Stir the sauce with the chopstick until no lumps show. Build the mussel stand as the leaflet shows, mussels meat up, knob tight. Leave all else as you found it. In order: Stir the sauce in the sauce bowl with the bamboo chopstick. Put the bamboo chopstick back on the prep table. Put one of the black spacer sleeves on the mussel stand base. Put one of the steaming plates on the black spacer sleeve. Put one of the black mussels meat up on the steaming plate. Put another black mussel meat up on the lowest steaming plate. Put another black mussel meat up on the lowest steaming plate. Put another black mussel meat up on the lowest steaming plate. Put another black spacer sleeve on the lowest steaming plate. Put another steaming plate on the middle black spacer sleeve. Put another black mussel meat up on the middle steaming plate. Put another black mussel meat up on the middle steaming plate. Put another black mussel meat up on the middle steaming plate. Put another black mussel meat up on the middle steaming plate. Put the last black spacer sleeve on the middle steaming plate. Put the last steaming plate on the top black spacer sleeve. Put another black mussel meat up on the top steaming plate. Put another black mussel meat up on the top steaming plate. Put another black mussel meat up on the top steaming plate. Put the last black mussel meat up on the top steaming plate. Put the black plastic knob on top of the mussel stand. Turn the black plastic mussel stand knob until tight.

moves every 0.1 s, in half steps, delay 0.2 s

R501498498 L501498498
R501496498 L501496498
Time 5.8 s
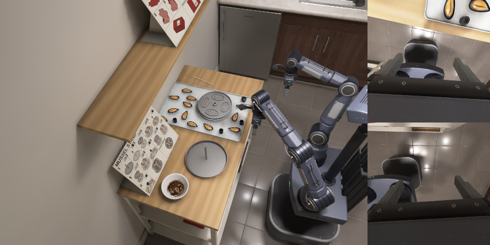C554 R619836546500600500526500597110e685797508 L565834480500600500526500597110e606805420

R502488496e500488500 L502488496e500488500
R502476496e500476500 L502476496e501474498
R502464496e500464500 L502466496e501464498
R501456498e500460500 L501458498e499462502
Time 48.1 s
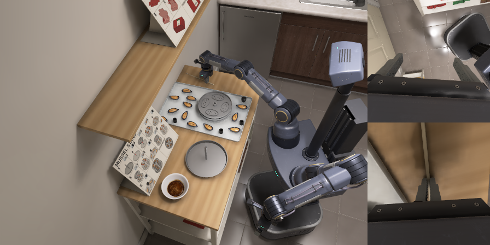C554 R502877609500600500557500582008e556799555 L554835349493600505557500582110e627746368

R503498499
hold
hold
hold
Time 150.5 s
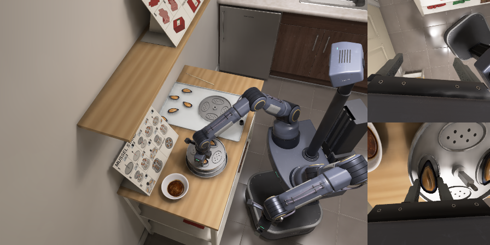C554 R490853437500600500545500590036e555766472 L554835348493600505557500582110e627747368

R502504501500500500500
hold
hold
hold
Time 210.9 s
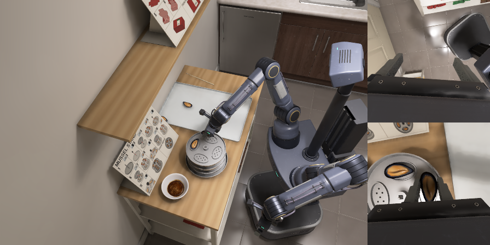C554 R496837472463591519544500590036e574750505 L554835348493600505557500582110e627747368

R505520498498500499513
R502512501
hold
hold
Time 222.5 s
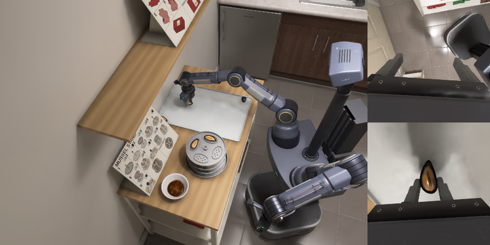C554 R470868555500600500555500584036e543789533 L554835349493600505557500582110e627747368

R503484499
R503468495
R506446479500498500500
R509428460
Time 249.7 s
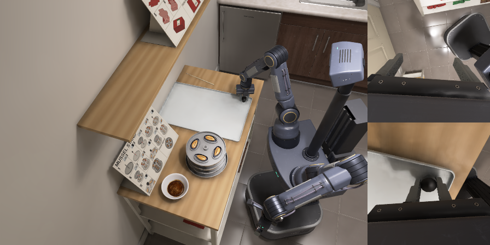C554 R561873559500600500600500496032e587749523 L554835349493600505557500582110e627747368

R502474501
R500466500
R503472499
R502480501
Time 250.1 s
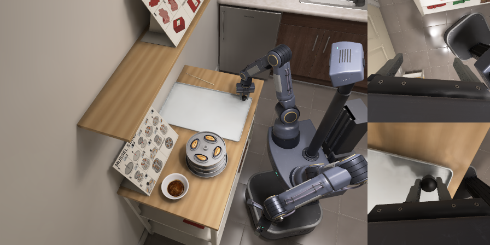C554 R561868559500600500600500496032e594748523 L554835349493600505557500582110e627747368

R502490501
hold
hold
hold
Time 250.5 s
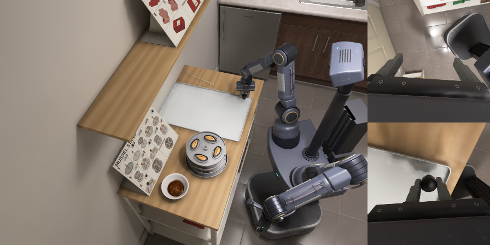C554 R561865559500600500600500496032e597747523 L554835349493600505557500582110e627747368

R501490498500496500500
R496478496500490500500
R484464483500482500500
R471458468500474500500
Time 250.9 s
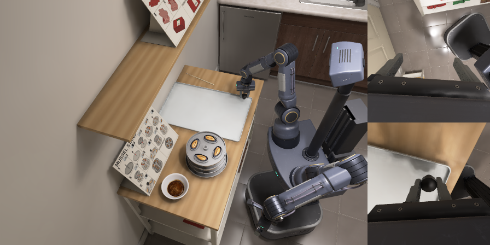C554 R561863559500600500600500499032e600747523 L554835349493600505557500582110e627747368

R466462461500466500500
R464472460500464500500
R459478457500462500500
R456480453498462499500
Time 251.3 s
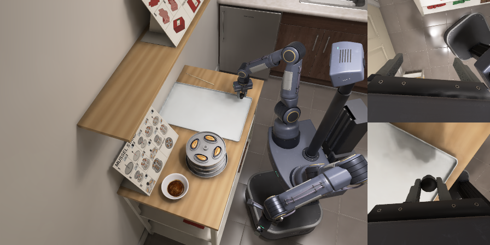C554 R554856551500600501597500523032e608747525 L554835349493600505557500582110e627747368

R451480446498462499500
R449480441499462502500
R450480439499464502500
R453480438500462500500
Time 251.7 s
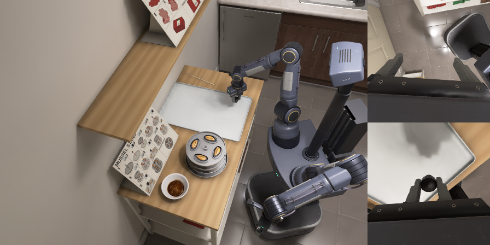C554 R543851540500600500587500550032e604747524 L554835349493600505557500582110e627747368

R454482436500462500500
R458482436499464502500
R462480436499464502500
R464480433500462500500
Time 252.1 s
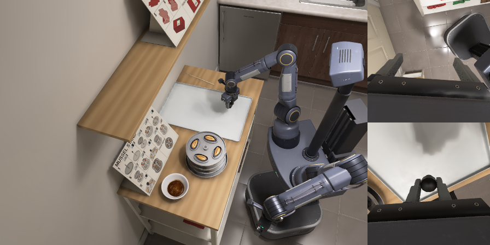C554 R534848528500600500572500570032e599746522 L553835349493600505557500582110e627747368

R468480430500462500500
R471482432498462499500
R473480428498462499500e476498472
R475480429499462502500e477498470
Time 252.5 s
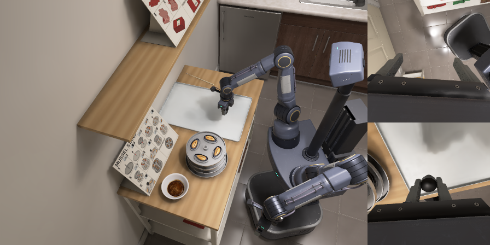C554 R525843511500600500546500589032e593746517 L554835349493600505557500582110e627747368

R474480431499462502500
R472482430500462500500
R471482432500464500500
R470480431499462502500
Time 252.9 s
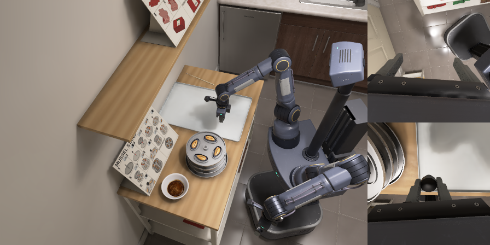C554 R519839496500600500519500598032e587746510 L554835348493600505557500582110e627746368

R469480433500462500500
R464480433500462500500
R462482434500462500500
R464482437497464501500
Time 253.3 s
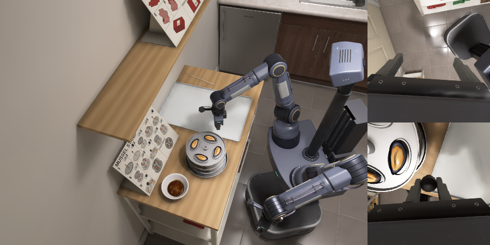C554 R511835481500600500490500599032e580747503 L554835348493600505557500582110e627747368

R464482437497464501500
R464482442500462500500
R468486448500462500500
R471488454499464502500
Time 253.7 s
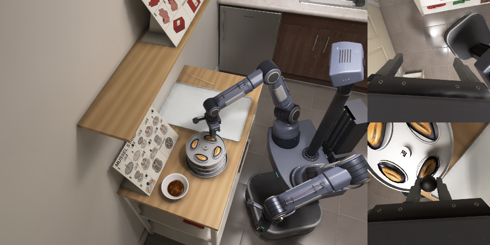C554 R504832468500600500466500594032e574749498 L554835348493600505557500582110e627747368

R474492458499468502500
R476496459500474500500
R480502468500480500500
R487506480499488502500
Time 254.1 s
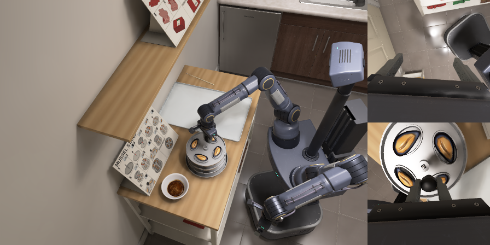C554 R496830457501600500441500581032e565754490 L554835348493600505557500582110e627747368

R496504491499494502500
hold
R502500501
hold
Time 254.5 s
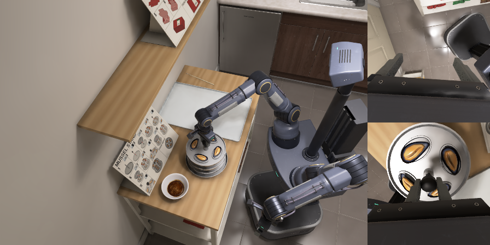C554 R494831454500600500436500577032e563756488 L554835348493600505557500582110e627747368

hold
hold
R503498504
hold
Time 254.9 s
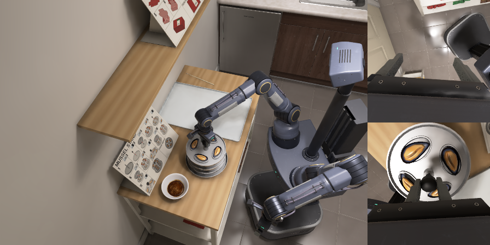C554 R494831454500600500436500577032e563756488 L554835348493600505557500582110e627747368

hold
R501498503
hold
hold
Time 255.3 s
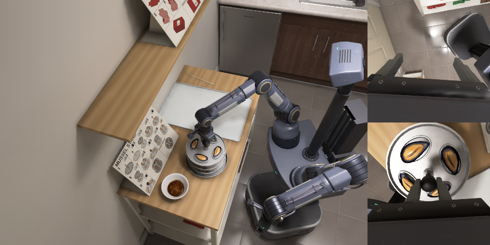C554 R494831454500600500436500577032e563756488 L554835348493600505557500582110e627747368

R504506502
R504512502
R502514501
R502514501
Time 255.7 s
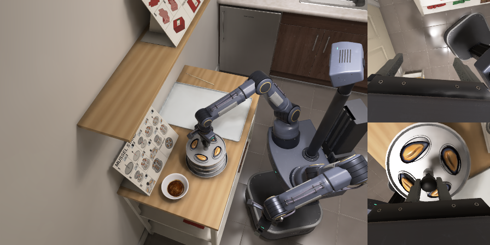C554 R494832454500600500436500577032e563756488 L554835348493600505557500582110e627747368

R502514501
R501512503
hold
hold
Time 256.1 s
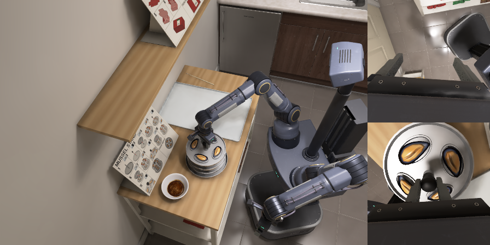C554 R495836454500600499436501577032e562756488 L554835348493600505557500582110e627746368

R500500504502544501500
R500500504502588501500
R500500504500604500500
R500500504500606500500
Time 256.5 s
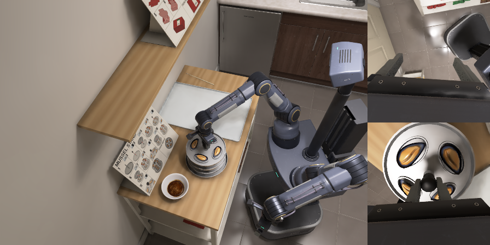C554 R495836454500600499463501593032e563756486 L554835348493600505557500582110e627746368

R500500504502606501500
R500500504501606498500
R500500504500606500500e511502465
R501500507500604500500
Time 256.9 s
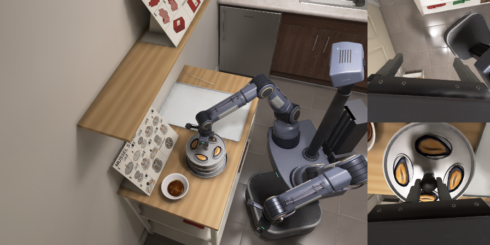C554 R495836453500600499540501592032e565756481 L554835348493600505557500582110e627747368

R501500507501606498500
R501500507501606498500
R501500507501606498500
R501500507501606498500
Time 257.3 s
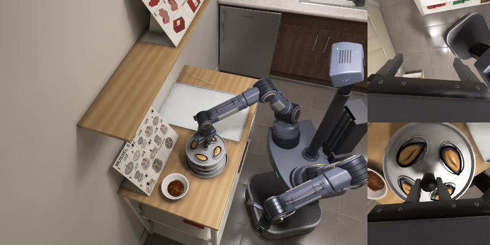C554 R494836453500600499593501537032e567756474 L554835348493600505557500582110e627747368

R503500508501608498500
R503500508501608498500
R503500508501608498500
R504500506501600498500
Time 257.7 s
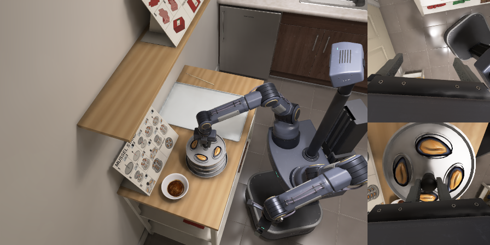C554 R494836453499600499595500470032e569757470 L554835348493600505557500582110e627747368

R504500506501564498500
hold
hold
hold
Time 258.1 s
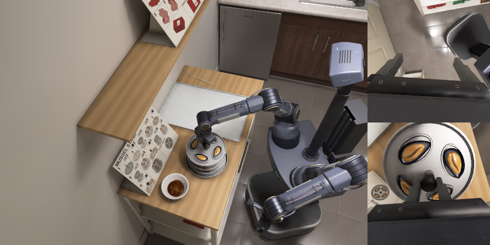C554 R494836453499600500564501423032e570758464 L554835348493600505557500582110e627747368

R504500506499502497513
hold
R504500506501500498500
hold
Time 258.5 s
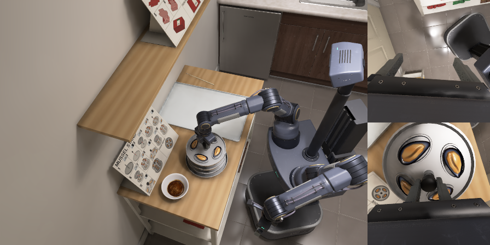C554 R494836453499600500563500423032e570758464 L554835348493600505557500582110e627747368

hold
hold
R502498501500476500500
R504498502500434500500
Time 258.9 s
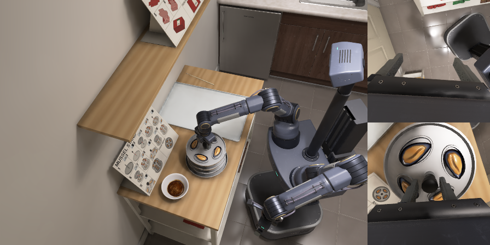C554 R494836454500600500564500423045e570759464 L554835348493600505557500582110e627747368

R504498502500404500500
R501498503500396500500e491494527
R501498503500396500500
R501498503498392499500
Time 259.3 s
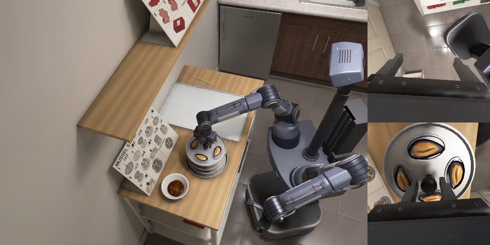C554 R495836454500600500593500464045e569757468 L554835348493600505557500582110e627747368

R504498502498392499500
R501498503499396502500
R502498501499398502500
R502498501500398500500
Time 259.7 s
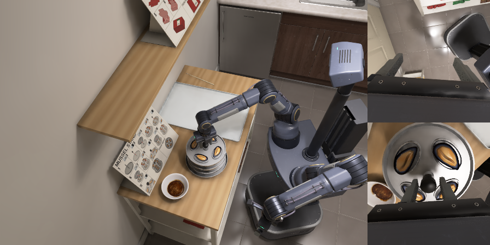C554 R494836454500600500590500543045e567756474 L554835348493600505557500582110e627747368

R502500501500394500500
R501500503500394500500
R503498504500394500500
R504498502500394500500
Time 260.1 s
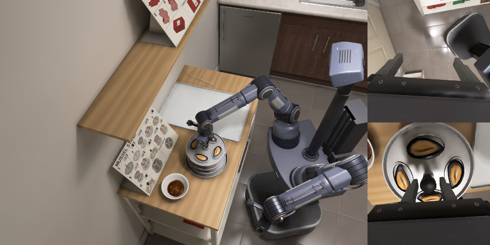C554 R494836454500600500535500594045e565756480 L554835348493600505557500582110e627747368

R502498501500394500500
R502498501500394500500
R502498501499396502500e492504516
R502500501499394502500
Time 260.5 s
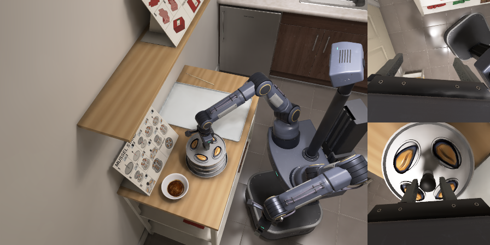C554 R494836454500600500449500586045e562757488 L554835348493600505557500582110e627747368

R503500504500396500500
R503498504500394500500
R502498501500396500500
R502500501500394500500
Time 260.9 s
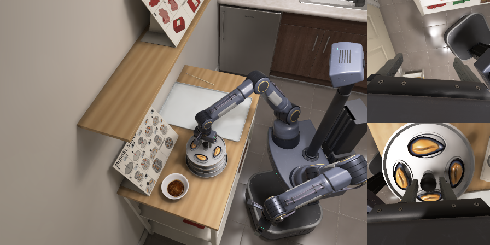C554 R494836454500600500405500533045e561757491 L554835348493600505557500582110e627747368

R502500501500394500500
R502498501499396502500
R502498501499394502500
R501498503500394500500
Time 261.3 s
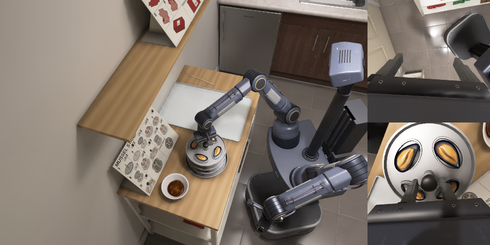C554 R494836454500600500410500456045e559759495 L554835348493600505557500582110e627747368

R501500503500394500500
R502500501500394500500
R504498502499420502500
R502498501499460502500
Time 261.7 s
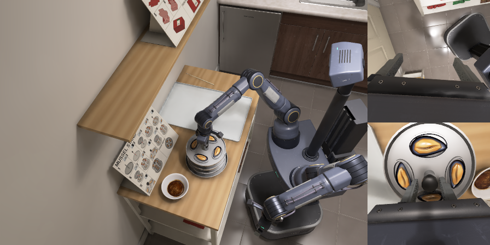C554 R494836454501600500479500402045e556761500 L554835348493600505557500582110e627747368

hold
hold
R502498501500502500460
R504498502500500500460
